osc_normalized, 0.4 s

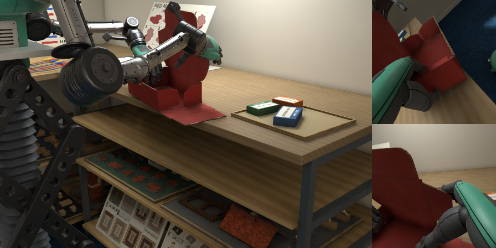R 481 -143 972, 22 74 -63, 97 -14 17, 96, tips 15 -12 123, 21 106 124, 4 106 125, -12 107 121, -28 104 102. L 486 115 852, -2 -13 -99, 15 98 -14, 4, tips 15 -43 121, 20 -61 125, 4 -63 123, -12 -65 121, -27 -68 109. Base. Camera -379 -1084 1205, 62 71 -32, 75 -66 -1

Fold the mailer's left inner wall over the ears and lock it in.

[0.016, -0.099, -0.002, 0.000, 0.000, 0.000, -1.00, 0.000, 0.000, 0.000, 0.000, 0.000, 0.000, 0.000, 0.000, 0.000, 0.000, 0.000, 0.000, 0.000, 0.000, 0.000, 0.000, 0.000, 0.000, 0.000, 0.000, 0.000, 0.99, -0.003, 0.001, 0.008, 0.000, 0.000, 0.000, -0.002, 0.006, -0.001, 0.000, 0.000, 0.000, 0.000, 0.008, 0.000, 0.000, 0.000, 0.000]
